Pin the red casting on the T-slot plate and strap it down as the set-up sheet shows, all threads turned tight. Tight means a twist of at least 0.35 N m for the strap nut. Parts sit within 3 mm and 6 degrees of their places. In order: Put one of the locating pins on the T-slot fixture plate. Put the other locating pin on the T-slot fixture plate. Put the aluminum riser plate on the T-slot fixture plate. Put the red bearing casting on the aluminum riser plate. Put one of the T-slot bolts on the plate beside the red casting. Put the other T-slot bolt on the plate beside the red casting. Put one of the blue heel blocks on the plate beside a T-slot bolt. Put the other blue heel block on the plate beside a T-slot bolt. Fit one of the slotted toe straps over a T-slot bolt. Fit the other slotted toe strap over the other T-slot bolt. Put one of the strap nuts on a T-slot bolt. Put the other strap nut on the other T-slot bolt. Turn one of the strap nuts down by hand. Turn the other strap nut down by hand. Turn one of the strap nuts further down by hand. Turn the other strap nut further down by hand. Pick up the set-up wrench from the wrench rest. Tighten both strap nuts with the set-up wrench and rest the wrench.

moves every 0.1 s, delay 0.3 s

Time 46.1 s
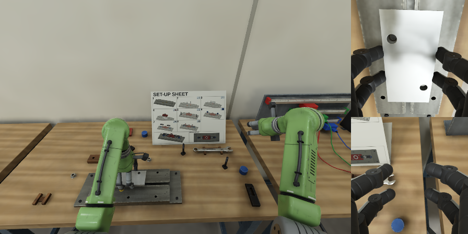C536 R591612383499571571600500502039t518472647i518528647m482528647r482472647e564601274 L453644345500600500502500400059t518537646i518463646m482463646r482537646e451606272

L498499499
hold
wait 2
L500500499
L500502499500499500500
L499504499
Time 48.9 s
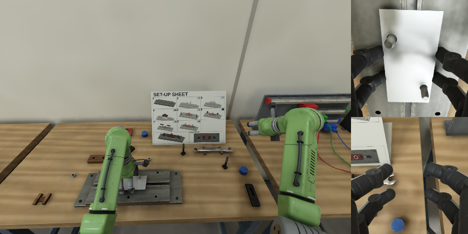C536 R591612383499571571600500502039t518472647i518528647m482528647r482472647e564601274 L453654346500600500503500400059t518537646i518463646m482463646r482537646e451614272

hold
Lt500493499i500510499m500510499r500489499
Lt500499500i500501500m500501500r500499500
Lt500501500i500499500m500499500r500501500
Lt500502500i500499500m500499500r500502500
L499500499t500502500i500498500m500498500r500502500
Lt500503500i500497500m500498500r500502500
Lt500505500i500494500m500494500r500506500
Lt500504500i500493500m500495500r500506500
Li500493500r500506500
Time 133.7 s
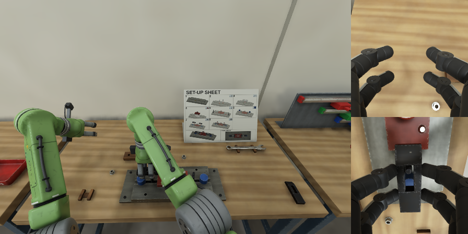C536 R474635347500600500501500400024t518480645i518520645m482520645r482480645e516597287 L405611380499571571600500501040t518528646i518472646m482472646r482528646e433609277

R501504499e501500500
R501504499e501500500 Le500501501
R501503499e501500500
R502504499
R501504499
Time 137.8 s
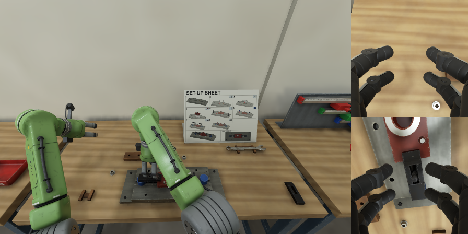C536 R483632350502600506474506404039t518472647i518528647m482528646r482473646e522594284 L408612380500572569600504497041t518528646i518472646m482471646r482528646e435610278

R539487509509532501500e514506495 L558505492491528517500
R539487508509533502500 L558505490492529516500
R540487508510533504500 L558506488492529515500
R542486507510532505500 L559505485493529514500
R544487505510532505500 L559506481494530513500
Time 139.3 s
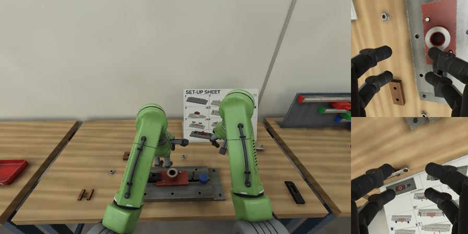C535 R560608359517590541420489559039t518472647i518528647m482528646r482472646e549603276 L501622350514594530469533411044t518530646i518470646m482470646r482530646e466606273

R559486494512530513500 L555506472500531506500
R559486494512529513500 L555506472500532505500
R559486494512529513500e513499500 L555506473501532505500e524493498
R558485494512528514500 L555506474502532504500
R557485493513528515500 L554506474503532504500
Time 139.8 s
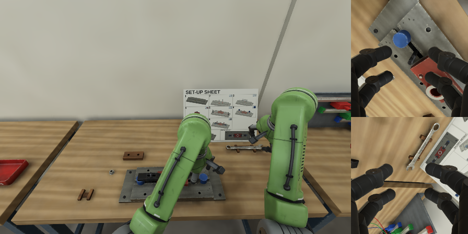C535 R593601356521585548469459586039t518472647i518528647m482528646r482472646e561602275 L532626334517596521421526444044t518530646i518470646m482470646r482530646e479606272

R555486492513528515500 L552506475503532504500
R552485490513527515500 L544504479503527503500
R547485488512527516500 L531503485502519501500
R542485485512527517500 L517502491501511500500
R538484482512527517500 L505500495
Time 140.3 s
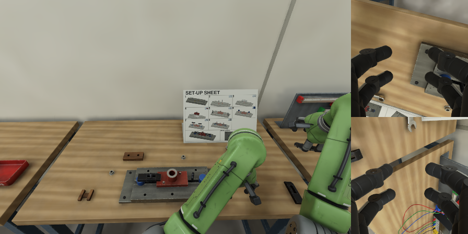C535 R621595353524580555522441577039t518472647i518528647m482528646r482472646e574597273 L558630322518597515402519494044t518530646i518470646m482470646r482530646e493605271

R534485480512526518500 L499499498500501499500
R532485478512526518500
R530485477512526518500
R528485476512526519500
R526486474512525520500
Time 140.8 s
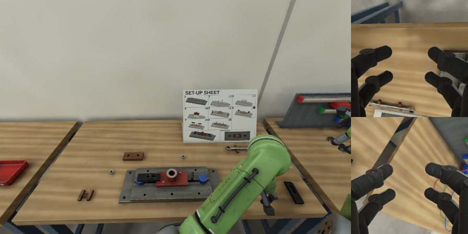C535 R643588345526576559573444540039t518472647i518528647m482528646r482472646e583590269 L565631319519597514402518508044t518530646i518470646m482470646r482530646e496605271

R524485472512525520500
R522485472511525520500
R520485472511524519500
R516488476510520516500
R512491482507515512500
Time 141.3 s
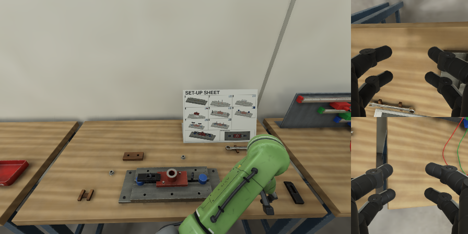C535 R658580332528573563596474488039t518472647i518528647m482528646r482472646e590584262 L564631319519597514402518508044t518530646i518470646m482470646r482530646e496605271

R507494489504509508500
Re518518505
R499499498500501500500
hold
hold
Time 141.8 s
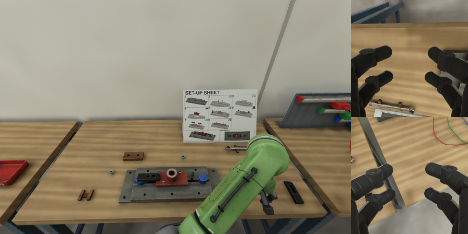C535 R665576322528571565591501459039t518472647i518528647m482528646r482472646e593580259 L564631319519597514402518508044t518530646i518470646m482470646r482530646e495605271

hold
hold
R497499499 L498499499
hold
hold
hold
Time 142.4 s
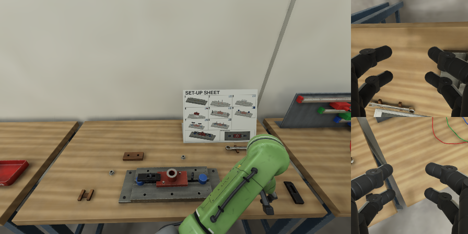C535 R665576322529571564591500459039t518472647i518528647m482528646r482472646e592581259 L564631319519597514402518508044t518530646i518470646m482470646r482530646e495605271

L499499498
B500496500
B502488500
B505478500
B507469500
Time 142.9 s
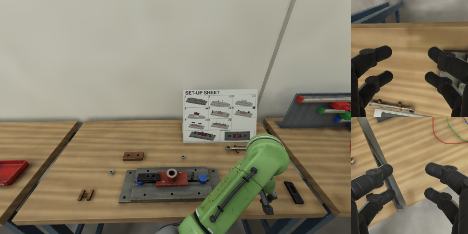C535 R665576322529571564591500459039t518472647i518528647m482528646r482472646e593581259 L564630319520597514402519508044t518530646i518470646m482470646r482530646e496605271

B508461500
B510455500
B511452500
R498498498 B511450500
R496497498 B510450500
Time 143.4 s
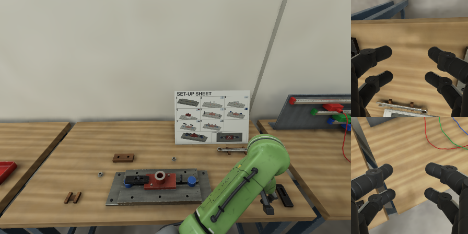C535 R666576323529571564591500459039t518472647i518528647m482528646r482472646e593581259 L565631319519597514402518508044t518530646i518470646m482470646r482530646e496605271

B510451500
B510456500
B509461500
B507469500
B505477500
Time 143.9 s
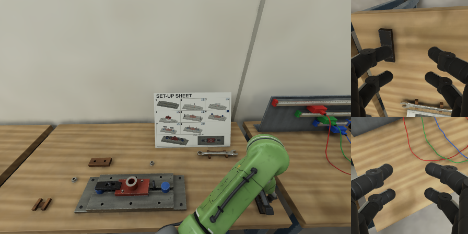C535 R665576322529571564591500459039t518472647i518528647m482528646r482472646e592581259 L564631319519597514402518508044t518530646i518470646m482470646r482530646e495605271

B503487500
hold
hold
hold
hold
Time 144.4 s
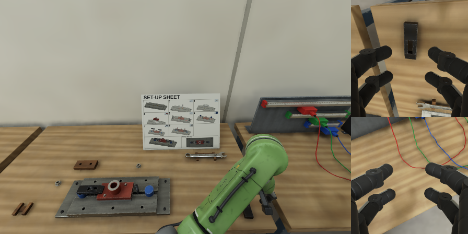C535 R664576322529571564591500459039t518472647i518528647m482528646r482472646e591581259 L563631319519597514402518508044t518530646i518470646m482470646r482530646e494605270

hold
hold
hold
hold
hold
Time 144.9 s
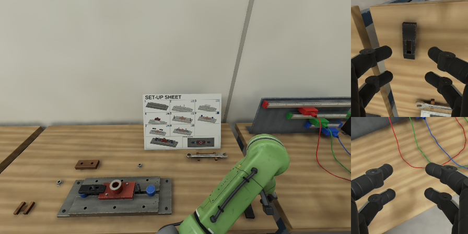C535 R665576322529571564591500459039t518472647i518528647m482528646r482472646e592581259 L564631319519597514402518508044t518530646i518470646m482470646r482530646e495605271

hold
L501509498
L504519498
L504521497
L502516497
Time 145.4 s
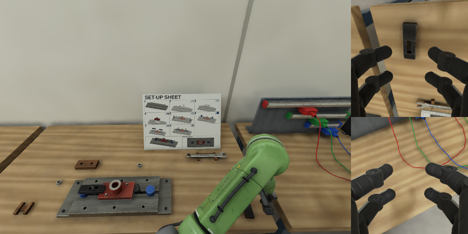C535 R665576322529571564591500459039t518472647i518528647m482528646r482472646e593581259 L565633319519597514402518508044t518530646i518470646m482470646r482530646e496606271

L500509498
hold
hold
hold
hold
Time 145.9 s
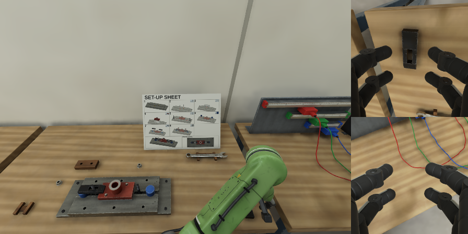C535 R665576322529571564591500459039t518472647i518528647m482528646r482472646e592581259 L566639318519597514402518508044t518530646i518470646m482470646r482530646e495610270

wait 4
L505513508496500506500
L510527517492500512500
L511530519491500513500
L509528515492500510500
L504522508496500506500
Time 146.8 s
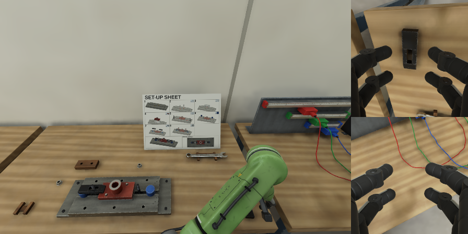C535 R665575322529571564591500459039t518472647i518528647m482528646r482472646e593581259 L568643321513599510401513508044t518530646i518470646m482470646r482530646e501605275

L500517502499500502500
L498515498
L498514498
L499508499
hold
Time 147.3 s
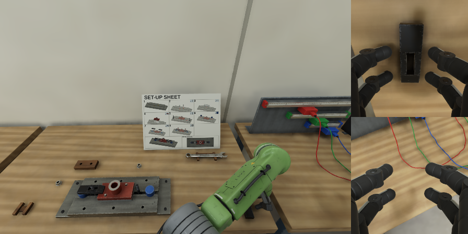C536 R665576322529571564591500459039t518472647i518528647m482528646r482472646e592581258 L570656326500600500400500507044t518530646i518470646m482470646r482530646e507601280

hold
L499500499t500497500i500502500m500502500r500498500
Lt500492500i500508500m500508500r500492500
Lt500489500i500511500m500511500r500488500
Lt500498500i500501500m500501500r500499500
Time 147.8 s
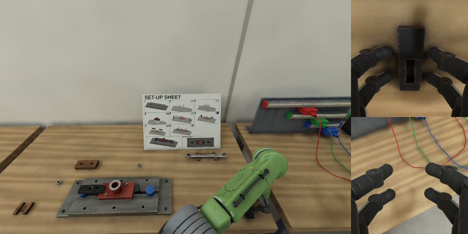C535 R665576322529571564591500459039t518472647i518528647m482528646r482472646e592581259 L570659326500600500400500507043t518529646i518471646m482470646r482530646e507602280

Lt500493498i500510497m500510497r500490497
Lt500485494i500521492m500520492r500480492
Lt500476490i500532485m500532485r500468485
Li500530487m500529487r500470487
hold
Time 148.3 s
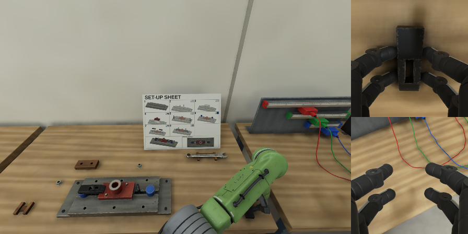C535 R665576322529571564591500459039t518472647i518528647m482528646r482472646e592581259 L570660326500600500400500507027t518521646i518478645m482478645r482522646e508602281

Lt500479491
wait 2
L499487499
L497476499500498500500
L489470504500490500500
L479471508500481500500
L472474511500474500500e485494505
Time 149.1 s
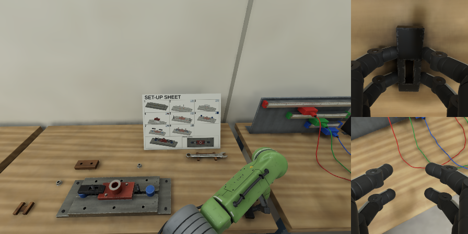C535 R665576322529571564591500459039t518472647i518528647m482528646r482472646e592581259 L570656326500600500400500507024t518520646i518480645m482480645r482520645e507599280

L468478513500471500500
L467481514500469500500
L467483513500469500500
L467484513500469500500
L468485513499469500500
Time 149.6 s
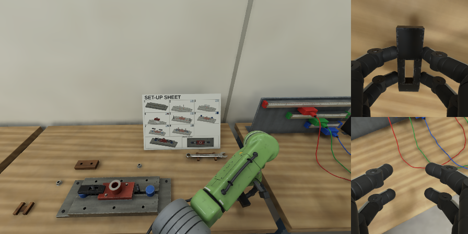C535 R665576322529571564591500459039t518472647i518528647m482528646r482472646e592581259 L556643333500600501408501461024t518520646i518480645m482480645r482520645e499596282

L468486513499469500500
L467486513500470501500e486493505
L468485513500470501500e487496506
L468485513500470500500e487497508
L468484513500470500500e487494507
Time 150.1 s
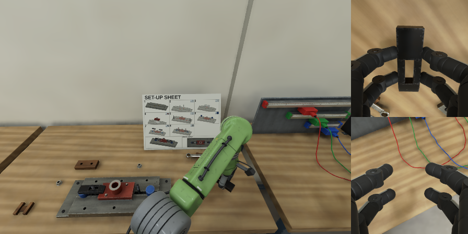C535 R665576322529571564591500459039t518472647i518528647m482528646r482472646e592581259 L541636339501600500440500420024t518520646i518480645m482480645r482520645e489591284

Re501501501 L470485512500471500500e488492506
Re501502501 L476487510500477500500e491491505
L482491506500484500500
L491494502500492500500
L497497500500497501500
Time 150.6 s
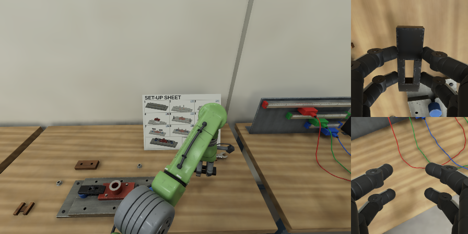C535 R665576322529571564591500459039t518472647i518528647m482528646r482472646e593582258 L525630347500600500491500400024t518520646i518480645m482480645r482520645e482589286

hold
hold
hold
B499507500
B496519500
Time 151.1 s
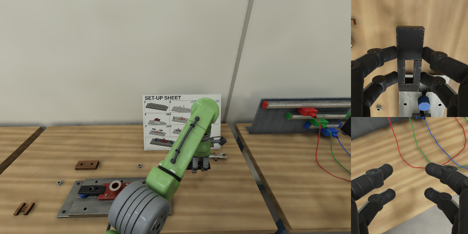C536 R665577322529571564591500459039t518472647i518528647m482528646r482472646e593582258 L522628349500600500502500400024t518520646i518480645m482480645r482520645e481588287

B493532500
B491543500
B489553500
B487559500
B487561500
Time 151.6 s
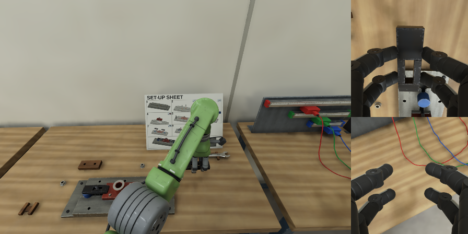C536 R664578322529571564591500459039t518472647i518528647m482528646r482472646e586582257 L520628348499600500502500400024t518520646i518480645m482480645r482520645e475588285

B487560499
B488557499
B489550500
B492540500
B494529500
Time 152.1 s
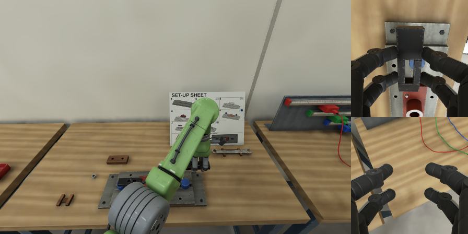C535 R665577322529571564591500459039t518472647i518528647m482528646r482472646e594582259 L523628349500600500502500400024t518520646i518480645m482480645r482520645e482588287

B497517500
L503500500500500500500i500530486m500528488
hold
hold
hold
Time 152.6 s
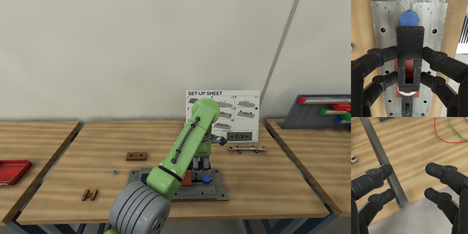C535 R666576322529571564591499459039t518472647i518528647m482528646r482472646e595582259 L523628349500600500502500400024t518520646i518480645m482480645r482520645e484588287

hold
hold
hold
hold
hold
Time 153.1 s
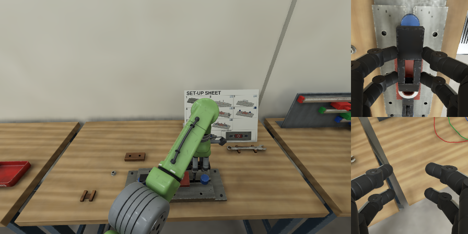C536 R665577322529571564591500459039t518472647i518528647m482528646r482472646e592582258 L522628349500600500502500400024t518520646i518480645m482480645r482520645e481588286

hold
L501508498
L503517498
L504520498
L503516499
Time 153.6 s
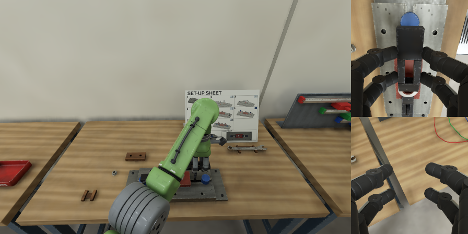C536 R665577322529571564591500459039t518472647i518528647m482528646r482472646e592582258 L522629349500600500502500400024t518520646i518480645m482480645r482520645e481589286

L502509499
hold
L499498498
hold
hold
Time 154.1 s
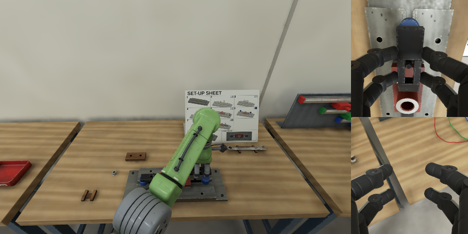C536 R665577322529571564591500459039t518472647i518528647m482528646r482472646e593582258 L525637349500600500502500400024t518520646i518480645m482480645r482520645e482594286

L498500499
L497502500
L496503500
L496503499
L497503499
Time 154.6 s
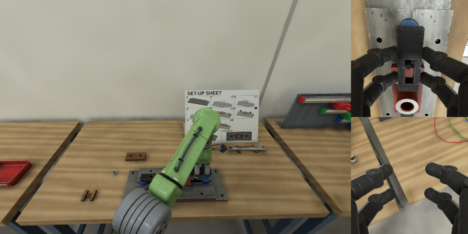C535 R665577322529571564591500459039t518472647i518528647m482528646r482472646e593582259 L524637349500600500502500400024t518520646i518480645m482480645r482520645e482594286

L499503499
L499504499
L499504499
L499504499
L499503499
